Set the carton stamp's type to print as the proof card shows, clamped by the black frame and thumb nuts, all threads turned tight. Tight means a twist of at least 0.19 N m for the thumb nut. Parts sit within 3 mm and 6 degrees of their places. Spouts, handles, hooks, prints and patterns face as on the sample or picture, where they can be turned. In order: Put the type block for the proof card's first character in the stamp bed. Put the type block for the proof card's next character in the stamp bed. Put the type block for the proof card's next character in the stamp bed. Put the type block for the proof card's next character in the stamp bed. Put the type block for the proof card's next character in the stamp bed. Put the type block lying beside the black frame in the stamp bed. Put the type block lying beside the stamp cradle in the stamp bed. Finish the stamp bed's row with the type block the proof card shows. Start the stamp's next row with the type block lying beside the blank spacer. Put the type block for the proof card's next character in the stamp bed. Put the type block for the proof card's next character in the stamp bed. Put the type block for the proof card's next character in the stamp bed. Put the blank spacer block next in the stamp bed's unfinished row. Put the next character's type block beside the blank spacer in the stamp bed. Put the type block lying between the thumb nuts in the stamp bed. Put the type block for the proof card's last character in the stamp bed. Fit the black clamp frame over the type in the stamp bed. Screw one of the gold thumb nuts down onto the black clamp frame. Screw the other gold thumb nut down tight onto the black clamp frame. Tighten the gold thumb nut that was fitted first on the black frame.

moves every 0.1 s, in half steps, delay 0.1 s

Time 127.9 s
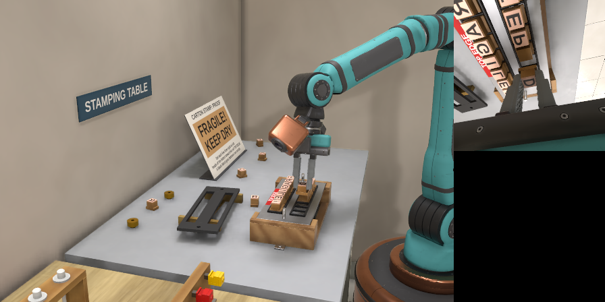C517 R543607519492597477594500467020

R502510501
R502524501
R502534501
R502534501
R502530501
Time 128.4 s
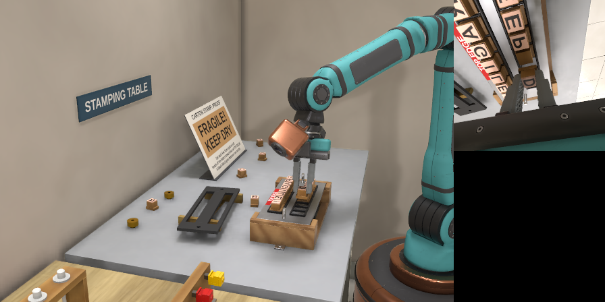C517 R543610519492597477594500467020

R502522501
R502514501
R502508501500500500517
hold
